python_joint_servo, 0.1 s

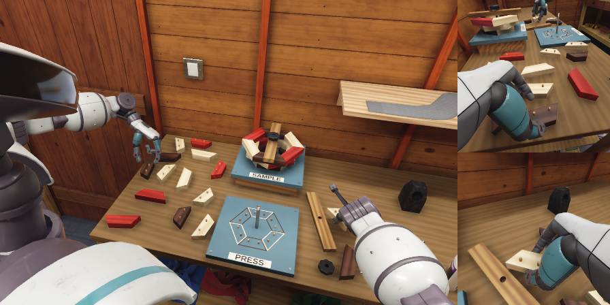R joints 74 56 -82 97 40 -46 93, 786 -264 63, 19 41 -89, 91 -42 0, 17, tips 21 31 153, 23 84 154, 9 54 81. L joints 59 68 -60 72 124 -80 -56, 577 507 58, -39 -24 -89, -54 84 0, 32, tips 22 -22 153, 22 -94 155, 9 -54 93. Torso joints 558. Base. Camera 3 -376 839, 63 49 -60, 62 -78 1
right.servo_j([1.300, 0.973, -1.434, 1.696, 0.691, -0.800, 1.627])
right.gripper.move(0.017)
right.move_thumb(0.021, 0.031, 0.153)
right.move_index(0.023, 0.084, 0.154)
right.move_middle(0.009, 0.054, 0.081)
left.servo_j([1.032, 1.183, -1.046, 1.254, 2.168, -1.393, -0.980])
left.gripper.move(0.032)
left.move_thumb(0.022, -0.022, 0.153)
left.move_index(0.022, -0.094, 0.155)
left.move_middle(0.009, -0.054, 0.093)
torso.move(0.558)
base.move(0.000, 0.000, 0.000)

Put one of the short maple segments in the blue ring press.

right.servo_j([1.345, 0.999, -1.494, 1.703, 0.826, -0.686, 1.433])
right.gripper.move(0.003)
right.move_thumb(0.023, 0.054, 0.146)
right.move_index(0.026, 0.060, 0.147)
right.move_middle(0.009, 0.055, 0.079)
left.servo_j([1.031, 1.182, -1.048, 1.251, 2.167, -1.394, -0.981])
left.move_thumb(0.021, -0.022, 0.153)
left.move_index(0.022, -0.095, 0.155)
left.move_middle(0.009, -0.055, 0.093)
